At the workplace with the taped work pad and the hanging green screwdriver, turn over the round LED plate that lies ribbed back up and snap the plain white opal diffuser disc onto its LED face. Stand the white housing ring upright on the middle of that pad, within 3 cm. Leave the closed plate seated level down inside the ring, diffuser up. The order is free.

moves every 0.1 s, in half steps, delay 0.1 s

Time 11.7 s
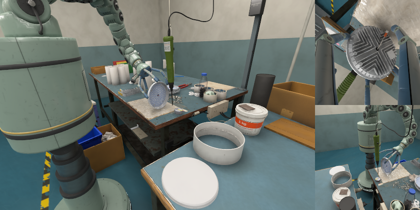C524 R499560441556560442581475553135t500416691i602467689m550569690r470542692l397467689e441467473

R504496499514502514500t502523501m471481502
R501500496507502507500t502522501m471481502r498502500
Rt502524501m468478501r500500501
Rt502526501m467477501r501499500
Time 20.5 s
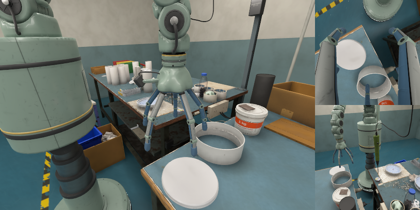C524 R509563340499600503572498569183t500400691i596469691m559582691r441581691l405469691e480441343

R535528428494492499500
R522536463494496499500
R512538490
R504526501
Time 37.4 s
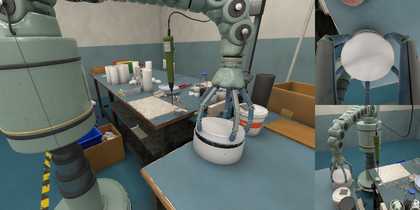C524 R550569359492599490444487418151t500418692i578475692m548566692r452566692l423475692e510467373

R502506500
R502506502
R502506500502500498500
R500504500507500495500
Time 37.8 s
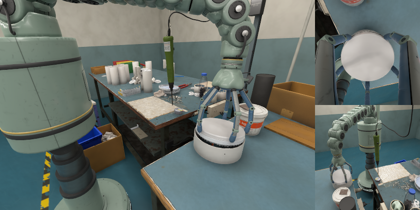C524 R550570359492599490444487418151t500418692i578475692m548566692r452566692l423475692e510469373

R498502498509500493500
R498500498509500491500
R500502500509500491500
R498504500509500493500
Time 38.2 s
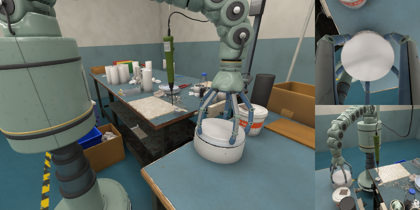C524 R551571359497600495444494417151t500418692i578475692m548566692r452566692l423475692e509464370

R498504498507500497500
R500506498
R500508500
R500508500e499504490
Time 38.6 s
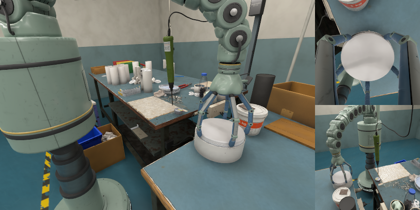C524 R550572359500600500444500417151t500418692i578475692m548566692r452566692l423475692e509463367

R500506500
hold
hold
hold
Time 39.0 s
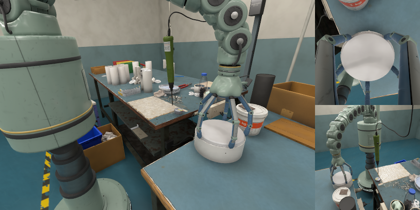C524 R551573359500600500444499417151t500418692i578475692m548566692r452566692l423475692e509465366

hold
hold
hold
hold
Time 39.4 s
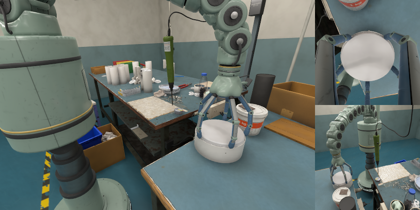C524 R551573359500600500444500417151t500418692i578475692m548566692r452566692l423475692e509464366

hold
hold
R498500500t500514502i476508502m486480502r514481502l524507502
Rt500504501i493502501m496494501r504495501l507502501
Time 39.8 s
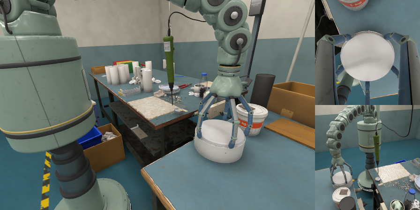C524 R551573359500600500444500417151t500418692i578475692m548566692r452566692l423475692e509464366

Rt500499500i501500500m500501500r500501500l499500500
Rt500499500i501500500m501501500r499501500l499500500
Rt500498500i501500500m501501500r499501500l498499500
R500500500t500498500i502499500m501502500r499502500l498499500
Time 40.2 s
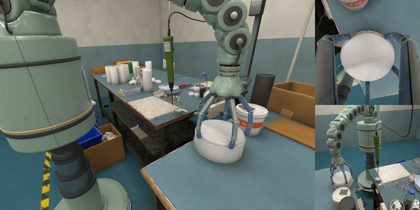C524 R550573359500600500444500417155t500416692i580474691m549568692r451567692l421474692e509464365

Rt500493500i506498500m503505500r496505500l494498500
Rt500492499i508498500m505506500r495507500l492497500
hold
hold
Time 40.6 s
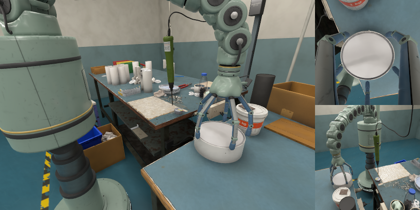C524 R550574359500600500444500417168t500410692i586472691m553573692r447573692l415472692e509464366

hold
hold
R500502500
R502512500
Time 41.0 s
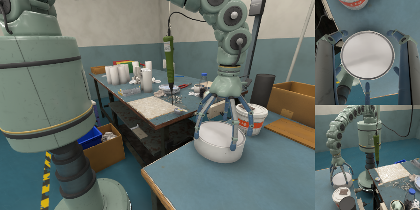C524 R550574359500600500444500417173t500407691i588471691m554575692r446575692l412471692e509464366

R502522500
R502526498
R502522498
R502512500500500498500
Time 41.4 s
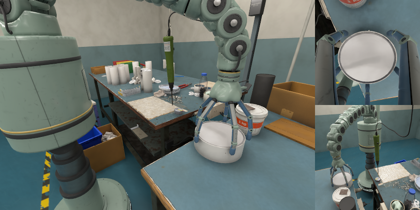C524 R551578359499600500444499417173t500407691i588471691m554575692r446575692l412471692e509469366

hold
hold
Rt500502500i499500500r500501499
Rt500508500i494502500m496495500r503496499l506502500
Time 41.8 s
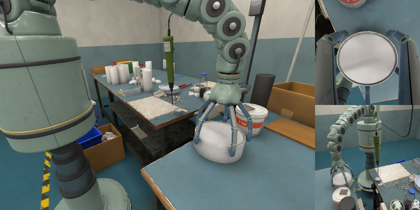C524 R551579359500600500444500417173t500407691i588471691m554575692r446575692l412471692e509470366

Rt500514500i489504500m493491500r506492500l511504500
Rt500511500i489504500m493491500r507490500l511504500
Rt500498501i499500501m499498501r502497501l502501501
Rt500506503i487504504m491487504r510486504l515505504
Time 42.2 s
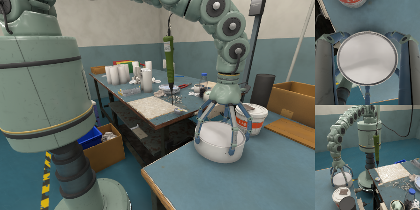C524 R551579359500600500444500417162t500414691i581474691m551570691r448572691l417473691e509470366

Rt500517503i474509504m483476504r518476504l528509504
Rt500523503i466511503m479471503r522470504l535511504
Rl534511503
Rl534511503
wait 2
R500478500r521470503
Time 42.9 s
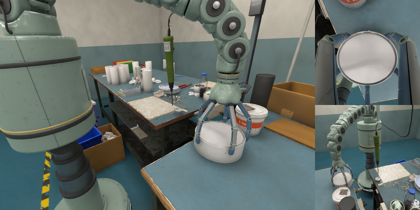C524 R551579359500600500444500417160t500414692i580474692m550569692r449570692l418473692e509470365

R498452500
R491424507
R473416516500498502500
R453432529500492502500
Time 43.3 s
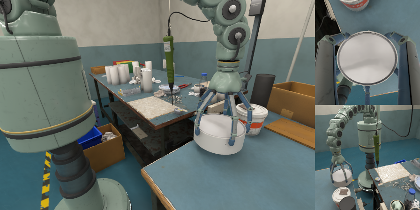C524 R549568360501600500444500417160t500414693i580474692m550569692r449570692l418473692e508460366

R434462539500486502500
R420482547502484502500
R409488555501484504500
R400490560501482504500
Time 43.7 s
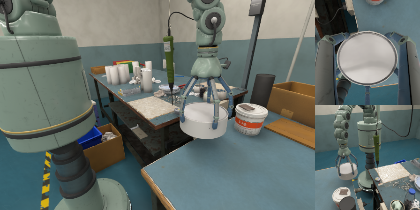C524 R535560369502600500452501412160t500414693i580474692m550569692r449570692l418473692e502442371

R396490561499482504500
R396490563499482504500i468509502r521470503l535511503
R393492565501480506500
R395492567501480506500
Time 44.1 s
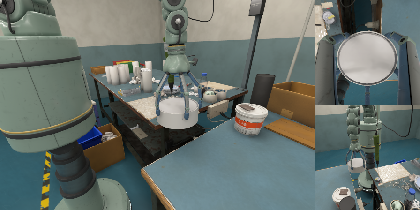C524 R515559380502600499463500407160t500414693i580474692m550569692r449570692l418473692e493432381

R397492568501480504500i468509502r520470503l535510503
R402492572501478504500i468509502r520470503l535510503
R405494579501478504500i468509502r520470503l535510503
R414494588501480504500t500521502i468509502r520470503l535510503
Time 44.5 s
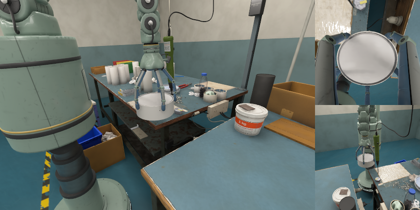C524 R491557397501600500480500402160t500414693i580474692m550569692r449570692l418473692e483427394

R425494598501482504500i468509502r520470503l535510503
R444498607502482502500i468509502r520469503l535510503
R467502616502482502500i468509502m479471503r520469503l535510503
R488504624502482502500i468509502r520469503l535510503
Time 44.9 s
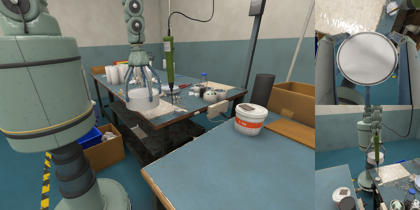C524 R477557418501600499493499400160t500414692i580474692m550569692r449570692l418473692e473425415

R510506625502480502500i468509502r520469503l535510503
R530508622502480502500i468509502r520469503l535510503
R538512613504480501500i468508502r520469503l535510503e505526561
R540520599504482501500i468508502r520469503l535510503e516534545
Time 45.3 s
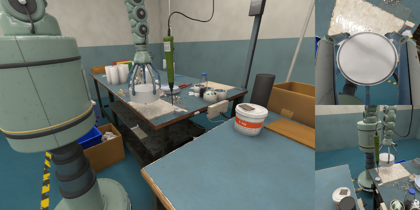C524 R479558443499600498508498400160t500414692i580474692m550569692r449570692l418473692e467428436

R533530576504486501500i468508502r520469503l535510503
R528540557504492499500i468508502r520469503l535510503
R514554530i468508502r520469503l535510503
R508560513i468508502r520469503l535510503
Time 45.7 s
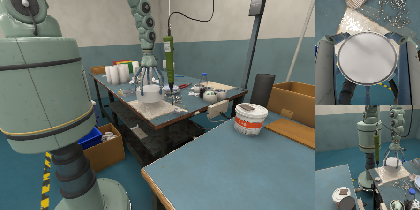C524 R485566458499600498517499401160t500414692i580474692m550569692r449570692l418473692e470437446

R503552505i467508502r520469503l535510503
R502538502i467508502r520469503l535510503
R498530498i467508502r520469503l536510503
R500522498i468508502r520469503l536510503
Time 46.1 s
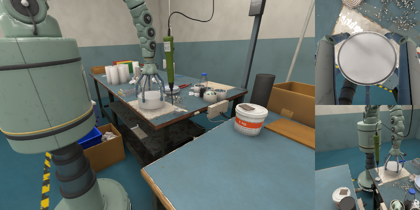C524 R485576459500600499517499401160t500414692i580474692m550569692r449570692l418473692e472447448

R502510500i467508502r520469503l536510503
Ri468508502r520468503l536510503
Ri468507502r520468503l536510503
Ri468507502r520468503l536510503
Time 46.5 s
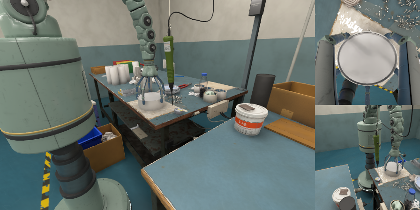C524 R485578458500600500517500401160t500414692i580474692m550569692r449570692l418473692e472450448

Ri468507502r519468503l536510503
Ri468507502r519468503l536509503
R500498500i468507502r519468503l536509503
Ri468507502r519468503l536509503
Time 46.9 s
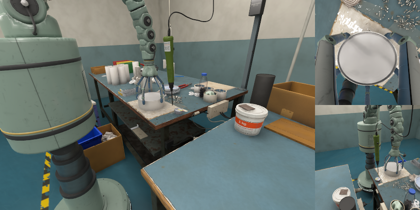C524 R485578458500600500516500401160t500414692i580474692m550569692r449570692l418473692e472450448

Ri467507502r519468503l536509503
Ri467507502r519468503l536509503
R502502500t500512502i480504502m488483503r511481503l522506503
R502504502500498500500t500502501i497501501m498497501r502497501l504501501
